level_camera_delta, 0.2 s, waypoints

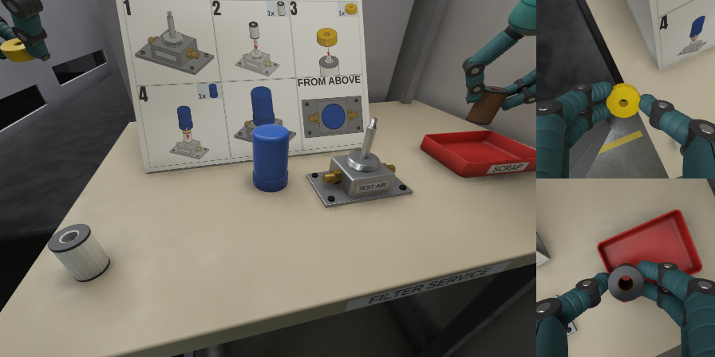R 336 98 355, 8 94 34, 98 -1 -21, 24, tips 0 -22 145, 12 19 146, -12 20 146. L -271 24 291, -2 94 34, 96 12 -26, 24, tips 0 21 145, 12 -20 146, -12 -21 146. Base. Head 0 35. Camera 220, 0 58 82, 100 0 0

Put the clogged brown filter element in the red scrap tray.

R533519510501505499485t500509497i500494498m500493498 L500500500500500500486t500485494i500511497m500510497 B500500500
